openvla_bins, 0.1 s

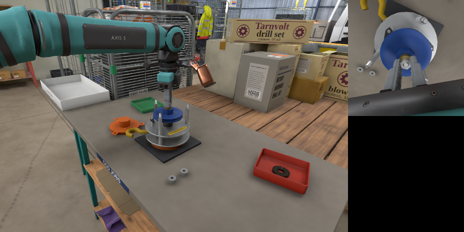R -22 -49 747, -2 90 44, 23 -42 88, 17. Base. Camera 454, 2 -90 -43

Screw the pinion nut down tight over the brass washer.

128 128 128 127 158 143 22 128 128 128
